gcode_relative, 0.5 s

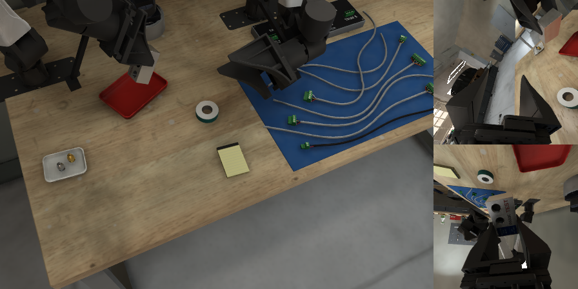R 242 -74 957, 0 79 -61, -95 -19 -24, 40. L 348 60 994, 18 -98 -1, -41 -7 -91, 66. Camera 777 -190 1540, -44 25 -86, 42 91 4

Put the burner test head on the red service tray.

T1 G91 G1 X-46.5 Y-20.3 Z-59.0 A-38.7 B4.1 C2.5 S29.9
T2 G91 G1 X0.0 Y-0.1 Z0.0
